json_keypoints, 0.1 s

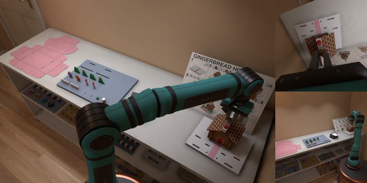R 412 -491 186, 0 0 -100, 41 91 0, 14. Camera -227 -277 959, 66 21 -72, 25 -97 -5
{"arm": {"points": [411.7, -491.1, 306.0, 405.2, -506.4, 186.0, 419.1, -475.1, 186.1]}}

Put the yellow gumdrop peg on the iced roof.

{"arm": {"points": [411.2, -490.8, 298.6, 407.5, -499.7, 178.5, 415.7, -481.2, 178.6]}}
